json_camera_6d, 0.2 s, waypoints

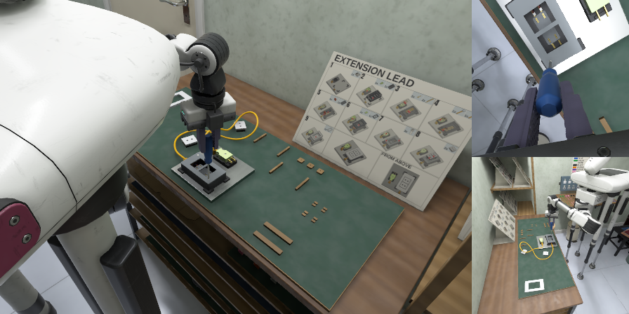R -64 -28 745, -6 74 67, 89 -27 37, 22. Base. Camera 636, 2 -76 -65
{"arm": {"position": [-0.064, -0.028, 0.745], "rotation": [-0.452, -0.620, 0.642, 0.891, -0.268, 0.367], "gripper": 0.022}, "base": [0.000, 0.000, 0.000]}

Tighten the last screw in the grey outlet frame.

{"arm": {"position": [-0.066, -0.027, 0.745], "rotation": [0.062, -0.673, 0.737, 0.997, 0.074, -0.016], "gripper": 0.013}, "base": [0.000, 0.000, 0.000]}
